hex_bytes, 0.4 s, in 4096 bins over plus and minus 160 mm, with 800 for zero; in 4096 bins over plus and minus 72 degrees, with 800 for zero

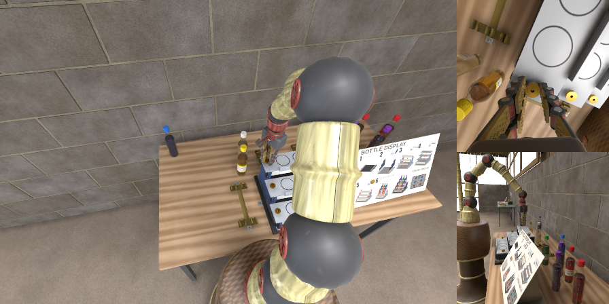R 182 747 567, 0 100 0, 63 0 -78, 22. Base. Camera 1714, 0 77 63, 100 0 0

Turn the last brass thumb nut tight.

7F57FE801802801DC0E8E800800800
